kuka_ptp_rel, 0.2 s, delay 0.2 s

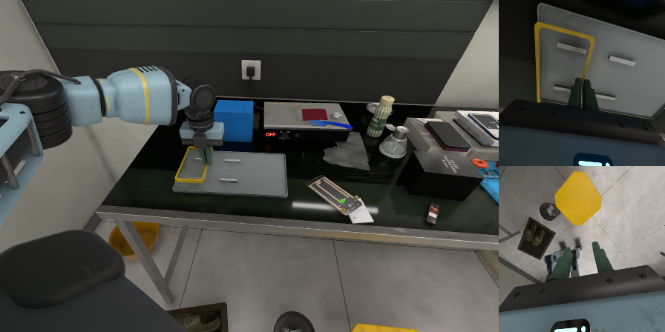R joints 116 59 -70 123 97 -104 65, 421 -267 193, 0 0 -100, -1 -100 0, 38. L joints 124 54 -108 72 97 -76 46, 584 449 50, 0 -1 -100, 49 -87 1, 4. Torso joints 355. Base. Camera 202 46 504, 63 41 -66, 55 -84 0

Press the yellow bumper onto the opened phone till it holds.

R: PTP_REL {A1 -0.03, A2 -0.01, A3 -0.02, A4 -0.05, A5 -0.03, A6 0.02, A7 -0.04}
L: PTP_REL {A1 5.48, A2 1.66, A3 -0.89, A4 5.14, A5 1.08, A6 -3.73, A7 3.19}
L: GRIP(5.8)
